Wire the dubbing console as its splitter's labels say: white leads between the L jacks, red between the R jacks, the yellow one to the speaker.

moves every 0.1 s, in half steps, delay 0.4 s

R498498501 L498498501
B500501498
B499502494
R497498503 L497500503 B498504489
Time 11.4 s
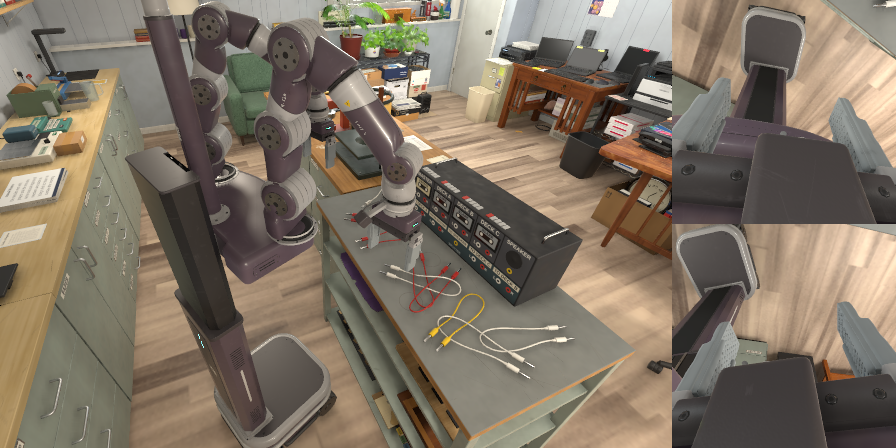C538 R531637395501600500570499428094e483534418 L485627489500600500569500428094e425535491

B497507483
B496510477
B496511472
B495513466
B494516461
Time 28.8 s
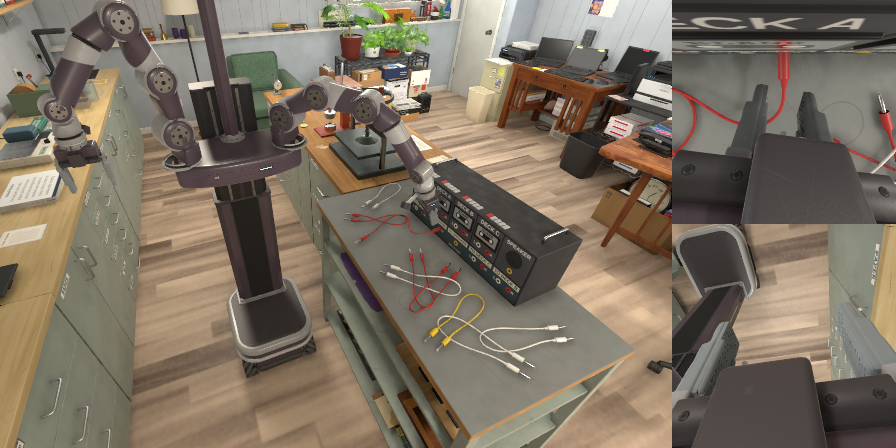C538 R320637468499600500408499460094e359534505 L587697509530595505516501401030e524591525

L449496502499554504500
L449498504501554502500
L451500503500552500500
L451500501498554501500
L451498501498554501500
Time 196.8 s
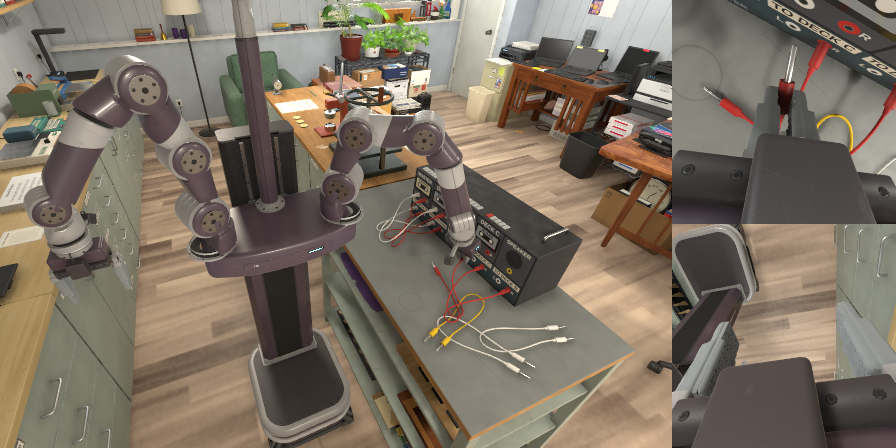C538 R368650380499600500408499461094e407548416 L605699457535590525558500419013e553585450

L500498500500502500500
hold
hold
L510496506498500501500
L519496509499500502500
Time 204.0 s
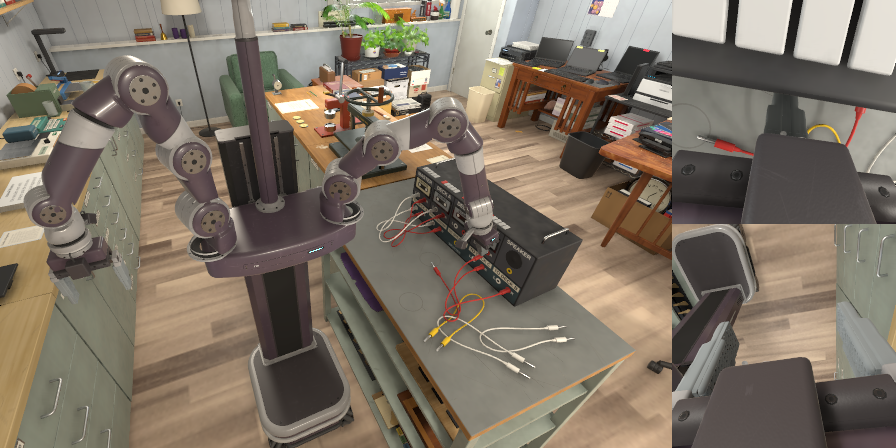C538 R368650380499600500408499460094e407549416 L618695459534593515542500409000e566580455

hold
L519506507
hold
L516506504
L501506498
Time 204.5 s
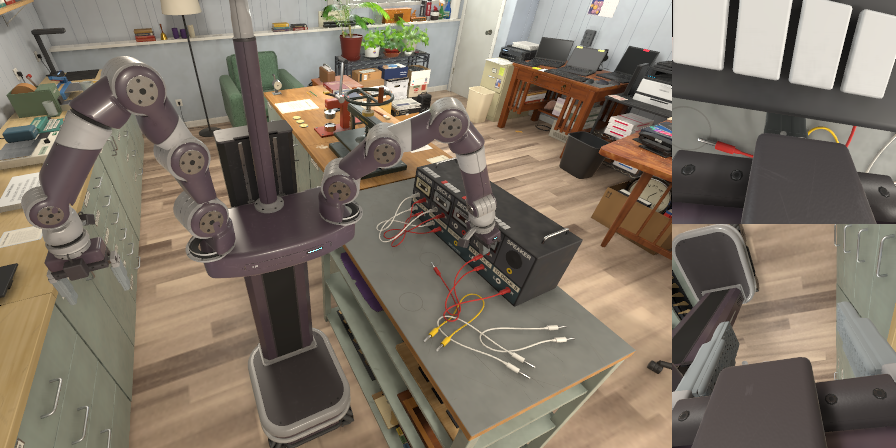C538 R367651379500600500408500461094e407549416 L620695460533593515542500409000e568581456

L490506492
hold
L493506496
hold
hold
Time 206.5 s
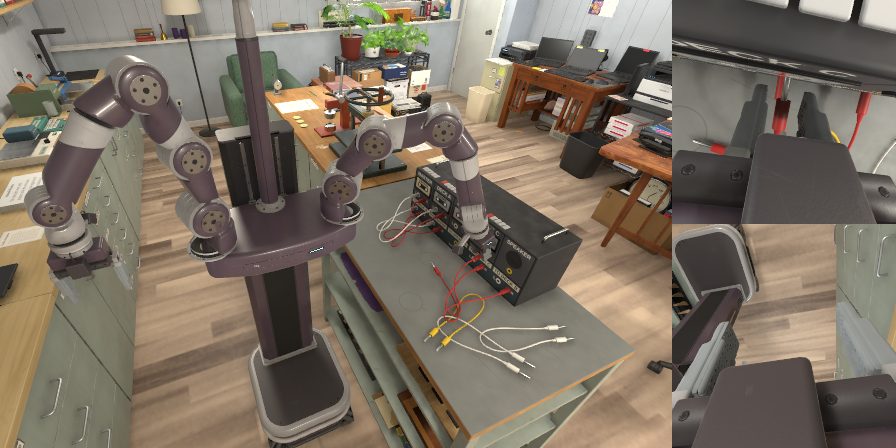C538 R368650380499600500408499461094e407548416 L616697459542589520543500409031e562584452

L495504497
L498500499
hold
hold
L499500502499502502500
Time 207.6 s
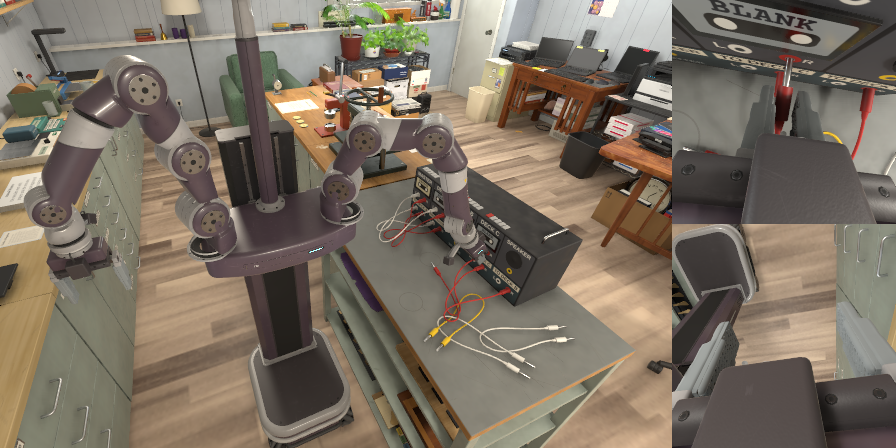C538 R368650380499600500408499461094e407548416 L614700458550583523542500409013e558588450

L500496500497500505500
L500496500496500507500
L500496500496500507500
L500496500496500509500
L502496499496500509500
L502496501496500509500
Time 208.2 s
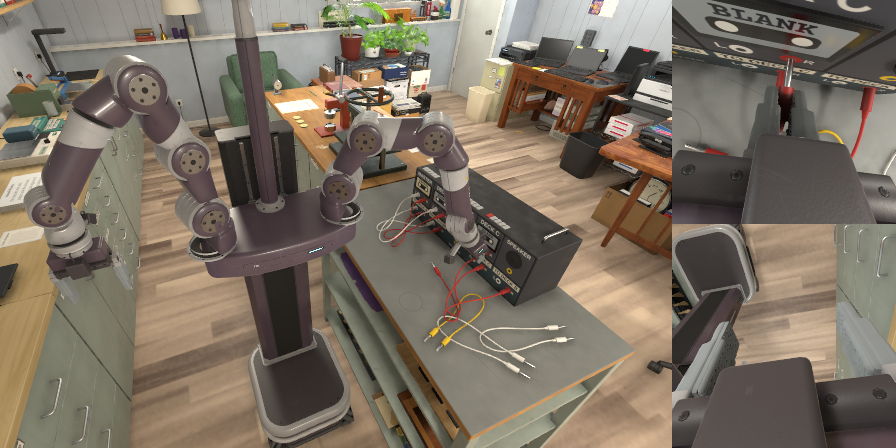C538 R368650380499600500408499461094e407548416 L614699458548585522542500409012e559587451

L505496503496500509500
L512496505
L517498508499500502500
L522498511499500502500
L526498511
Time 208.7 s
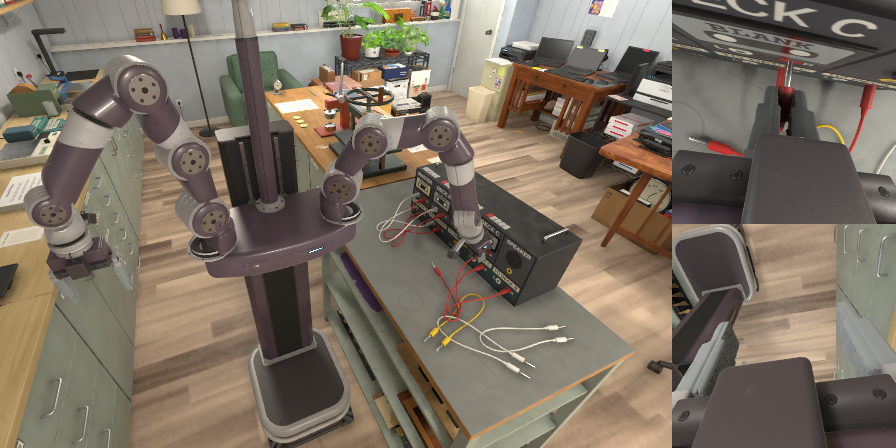C538 R368650380499600500408499461094e407548416 L615698458541589519542500409012e563584452

L531498514
L536498517
L533498514
hold
hold
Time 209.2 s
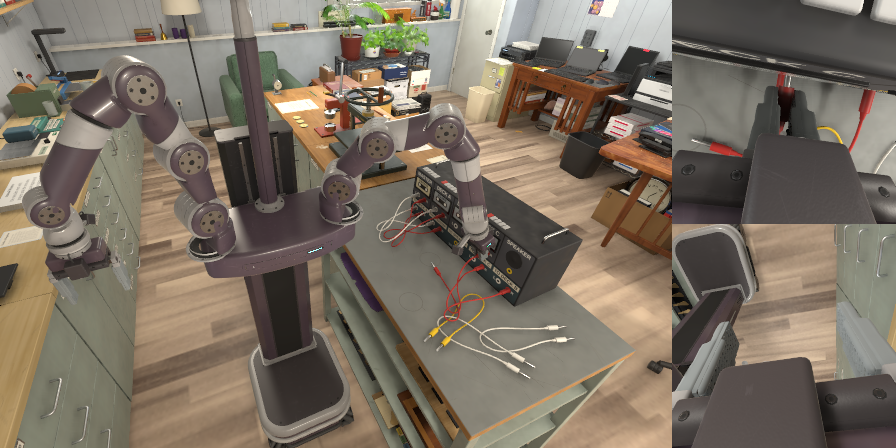C538 R367651379500600500408500461094e407548416 L617698459537591517542500409013e566584454

L517498508
L505498503
L495498495
L491496496
L491496496
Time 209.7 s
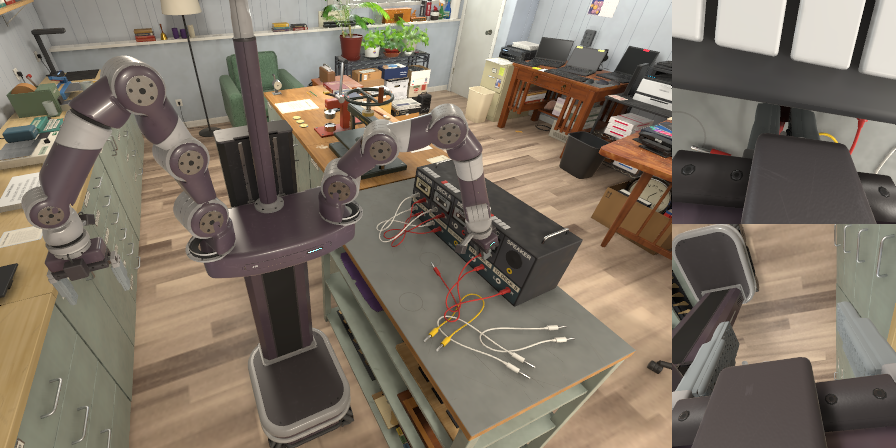C538 R367651379500600500408500461094e407548416 L620698460537591517542500409013e567584454

hold
hold
L491496498500500500514
hold
hold
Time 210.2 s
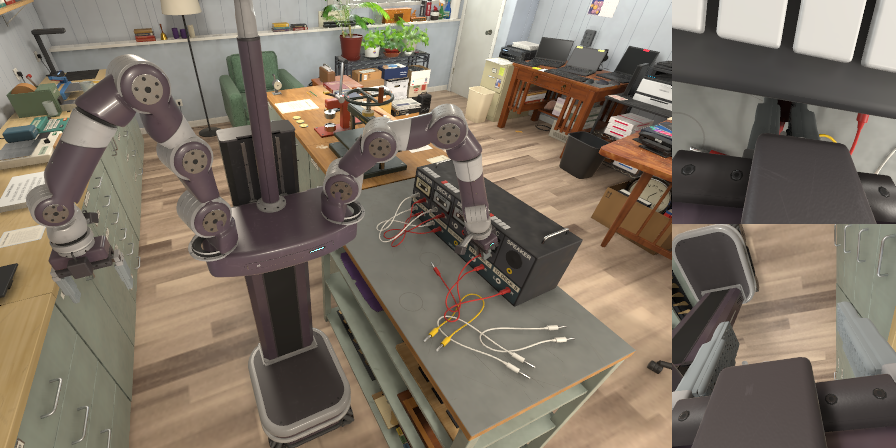C538 R368650380499600499408499460094e407548416 L620698460538591518542500409013e565584454

hold
L498496501
L488476495500496500500
L473456491500490500500
L459462495499474502500
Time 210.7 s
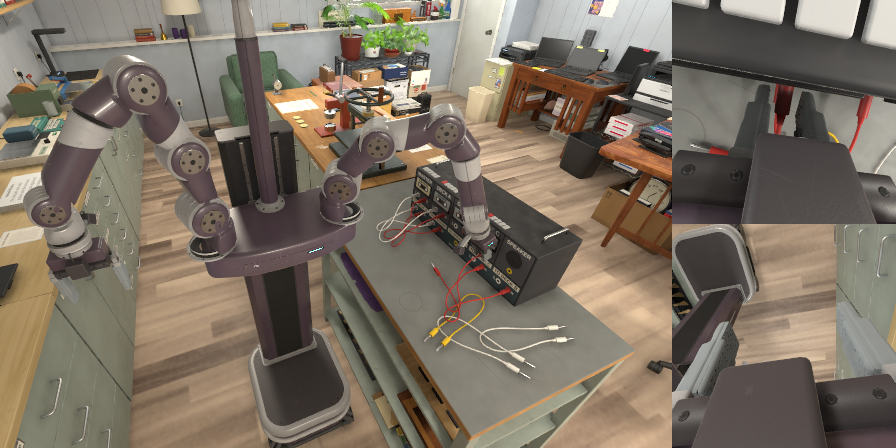C538 R368650380499600500408499461094e407548416 L618698459538591518542500409027e565584454

L450480499497456505503
L449492502497446505500
L451498503497446505500
L451500503495444504500
L451500503495444504500
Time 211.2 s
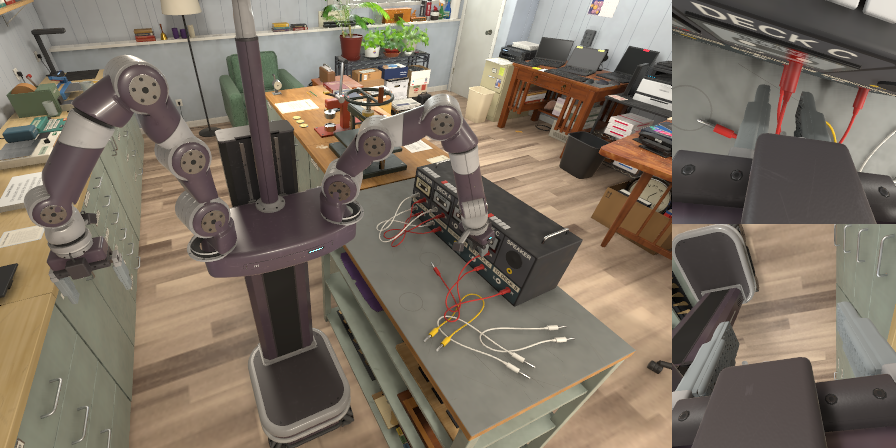C538 R368650380499600500408499461094e407548416 L611691458533591524559500419029e560576451

L453504503495444504500
L455514502495446504500
L463528502496446501500
L469538502496446501500
L474550503494446502500
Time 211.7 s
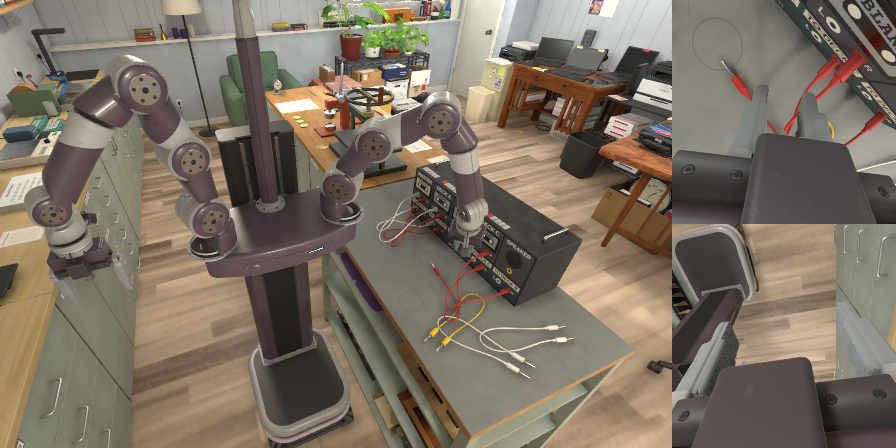C538 R368650380499600500408499461094e407548416 L598691459515593533591500459030e559575448

L476558503494448500500
L482554501496456499500
Re501500502 L486540502498468501500e527532501
L492520500498484501500e517514502
hold
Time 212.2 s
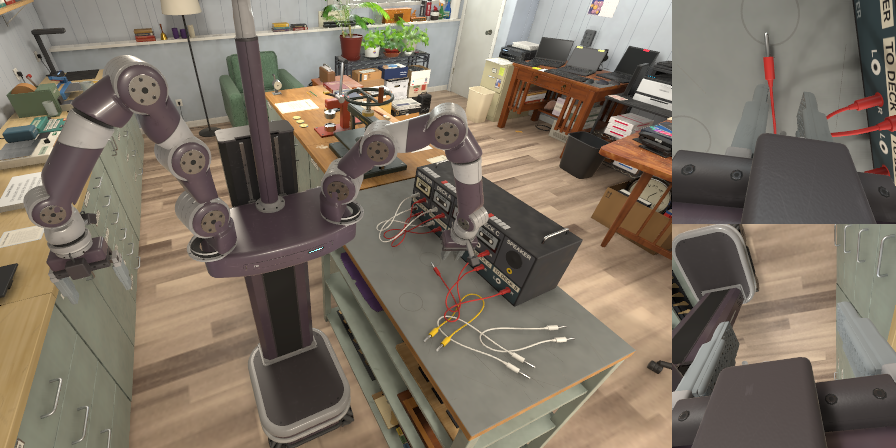C538 R368650380499600500408499461094e407548416 L590702459497595532600500509030e566584447

L500498500499500498500
hold
hold
L495520512504502501500
L493542521507504502500
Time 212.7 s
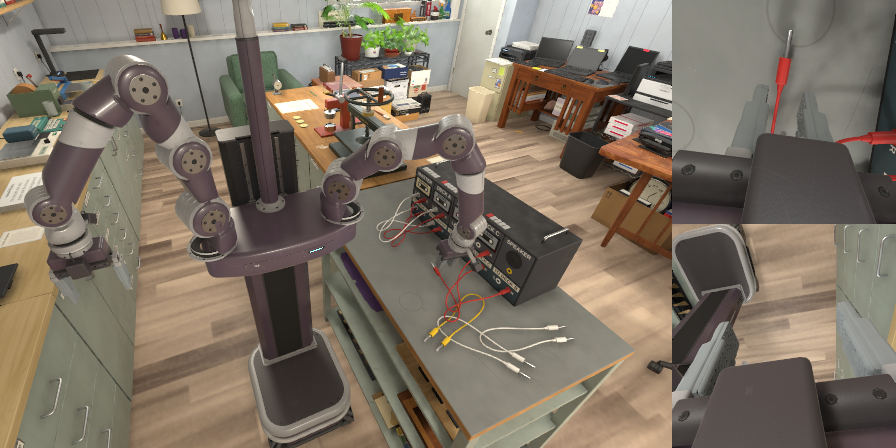C538 R368650380499600500408499461094e407548416 L589708460492595530597500524030e569588448

L493556521506504500500
L494558516506504500500
L496544509
L499524502
L498508501
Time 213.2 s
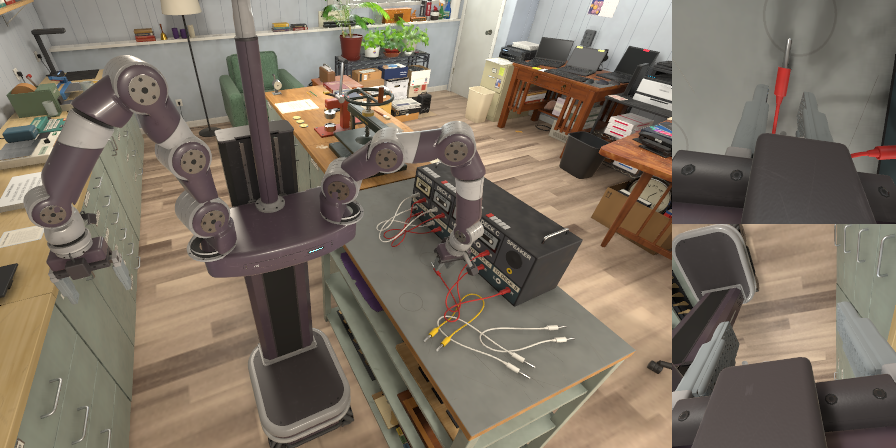C538 R368650380499600500408499461094e407548416 L588716463492594534597500522030e572595448

L498504499
hold
hold
L498504499500500500471
hold
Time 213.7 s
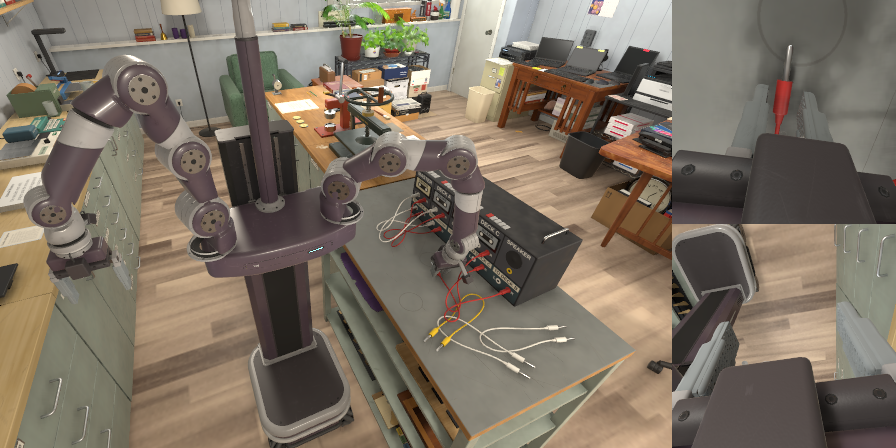C538 R368650380499600500408499461094e407548416 L587722464492593535598500521029e574601447

hold
hold
L502498501
L503476503498502499500
L504450505496508499500
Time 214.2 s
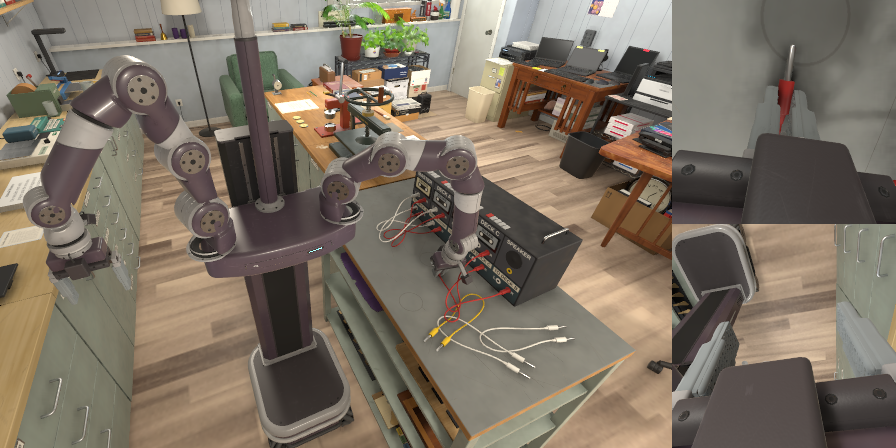C538 R368650380500600500408499461094e407548416 L587722464492593535598500521013e574601447

L505444511489526499500
L505456517483542498500
L508468523482550501500
L511474524484552502500
L513478525492552502500
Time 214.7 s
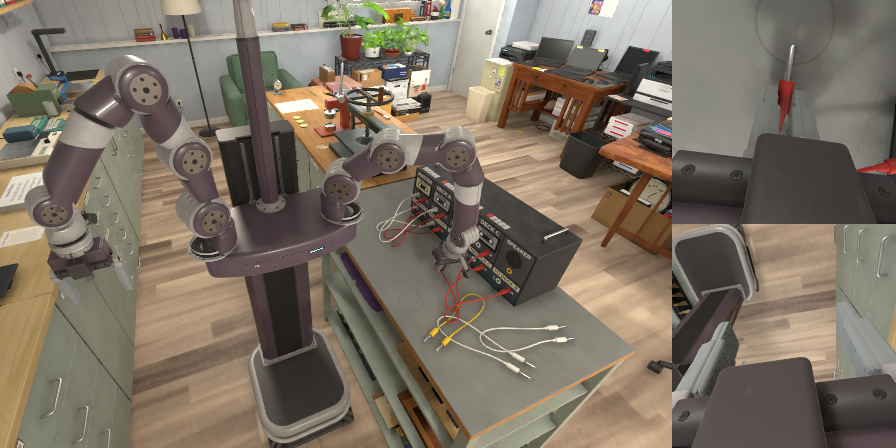C538 R368650379499600500408499461094e407548416 L588714465496595532599500512013e571593450

L513478525498554501500
L511476526502554499500
L511474524504556499500
L513474525506554498500
L513476525509554493500
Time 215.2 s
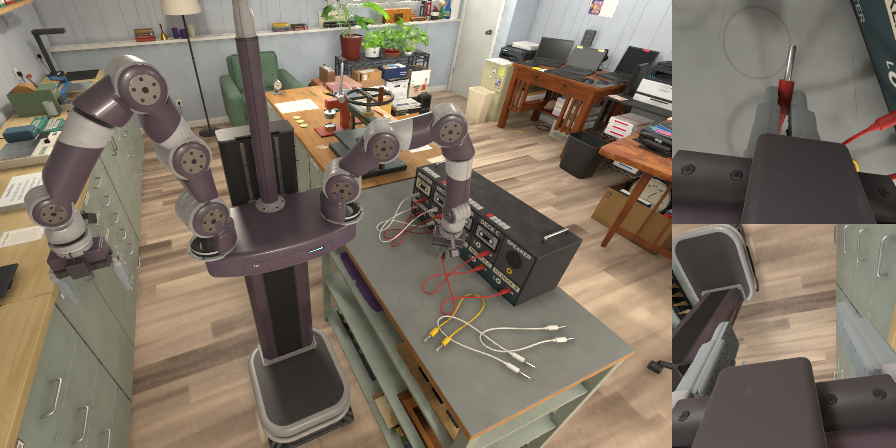C538 R368650380499600500408499461094e407548416 L591707471508598519593500463013e567584461

L513476523511552489500
L510476522511550487500
L509478516509542487500
L505484511508530490500
L502492506505516495500
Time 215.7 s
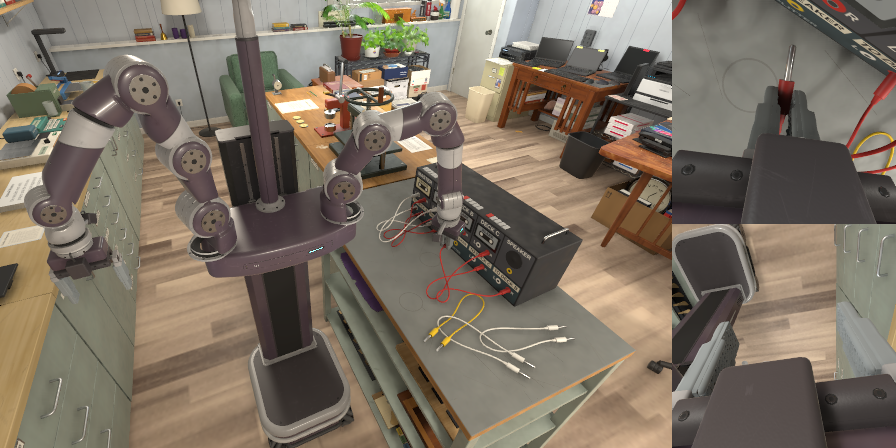C538 R368650380499600500408499461094e407548416 L595701478522596517563500422013e558580466

L501498502
hold
hold
L511496503
L523494508499502502500
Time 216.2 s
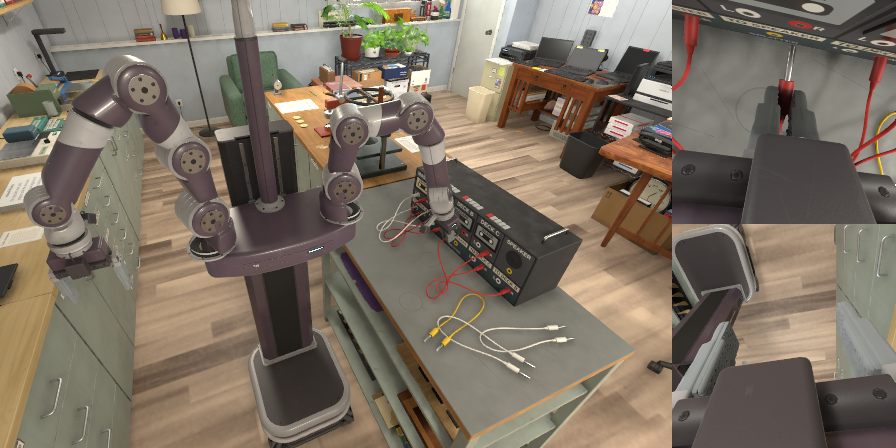C538 R368650380499600500408499461094e407548416 L596698481533593516542500409013e547581468

L525496510
L519498509
L512498505
hold
hold
